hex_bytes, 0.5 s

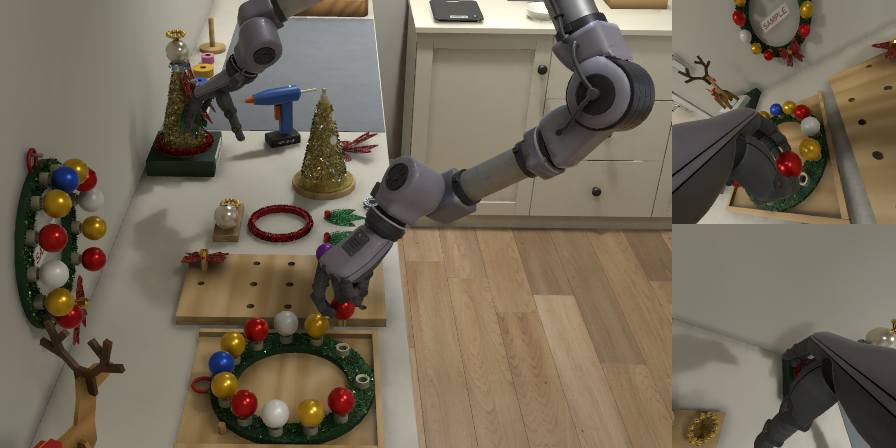R -239 771 1679, 0 100 0, -92 0 39, 96, tips 15 -12 123, 26 105 124, 5 106 125, -16 106 122, -40 102 103. L 20 827 1158, 0 100 0, 90 0 43, 32, tips 15 -23 124, 23 -71 125, 5 -70 125, -12 -43 56, -28 -40 51. Base. Camera 935, 1 51 86, 100 -1 0

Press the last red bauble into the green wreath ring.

80080080080080080000080080080080080080080080080080080080080080080078E7DA9438057F67CED00800800800800800800800800800800800800800800800800800800
